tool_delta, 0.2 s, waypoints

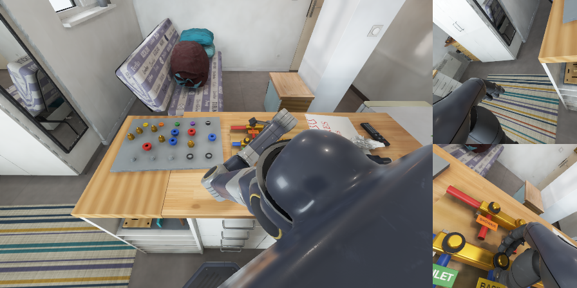R 239 575 549, 1 100 0, 18 0 98, 26, tips 15 26 124, 24 66 125, 6 68 125, -10 42 58, -22 41 53. L -508 486 -36, 0 100 0, 71 0 -71, 96, tips 15 12 123, 21 -106 124, 4 -106 125, -13 -107 122, -28 -104 102. Base. Head -45 48. Camera 1551, 0 74 67, 100 0 0

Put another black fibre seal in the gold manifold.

R500500502500501500485t500507498i500498499m500497499r500499501l500500500 L499500500500500500500 B500500500 E504499
